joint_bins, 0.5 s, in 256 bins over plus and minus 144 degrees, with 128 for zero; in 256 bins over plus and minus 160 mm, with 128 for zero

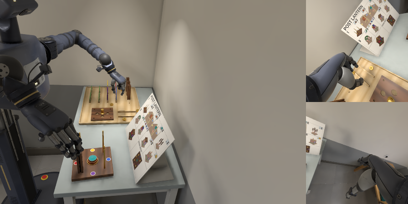R joints 91 95 -59 126 82 -89 45, 399 -420 418, 0 0 -100, 97 -26 0, 96, tips 15 -12 123, 21 106 124, 4 106 125, -13 107 122, -28 104 102. L joints 90 85 -105 127 60 -46 36, 445 315 196, -1 0 -100, -95 30 1, 23, tips 15 -21 124, 15 -73 125, 6 -43 74, -10 -41 66, -22 -39 59. Torso joints 765. Base. Camera 614 -836 817, 5 87 -50, 99 1 11

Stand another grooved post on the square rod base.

128 128 128 128 128 128 128 255 128 128 128 128 128 128 128 128 128 128 128 128 128 128 128 126 133 131 116 134 130 122 59 128 128 128 128 128 128 128 128 128 128 128 128 128 128 128 128 128 128 128
